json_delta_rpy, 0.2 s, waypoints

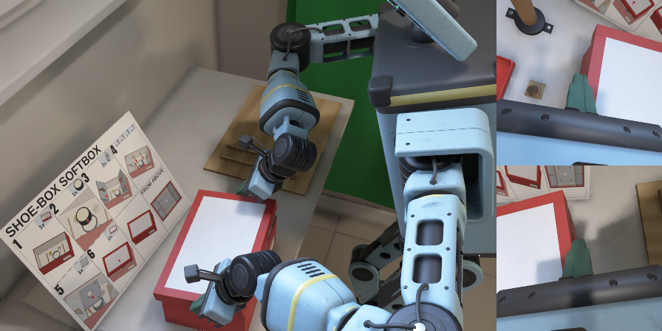R 412 133 140, 59 -8 -80, -3 -100 7, 0. L 420 436 125, 57 -5 -82, -1 -100 6, 0. Base. Camera 194 947 1027, 17 -71 -69, -97 -24 0

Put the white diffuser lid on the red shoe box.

{"right": {"position": {"x": -1.3, "y": -0.4, "z": -1.6}, "rotation": {"roll": 0.6, "pitch": -0.1, "yaw": 0.5}}, "left": {"position": {"x": -0.5, "y": -9.1, "z": -1.2}, "rotation": {"roll": -0.6, "pitch": 0.0, "yaw": -0.5}}, "base": {"forward": 0.1, "left": -0.1, "turn_left": 0.0}}
